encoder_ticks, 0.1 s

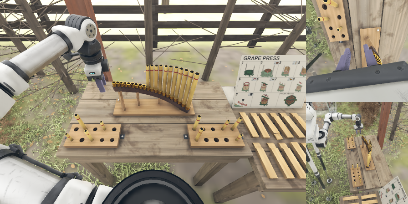R joints -78 105 81 103 74 94 -124, 682 204 236, 1 0 -100, 99 14 1, 34. Torso joints 601. Base. Head 0 49. Camera 248 0 630, 66 0 -75, 0 -100 0
1156,3241,2974,3217,2886,3121,635,34,601,0,0,2048,2046,2603

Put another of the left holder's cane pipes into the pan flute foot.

1080,3209,2981,3240,2916,3121,685,34,602,0,0,2048,2046,2603
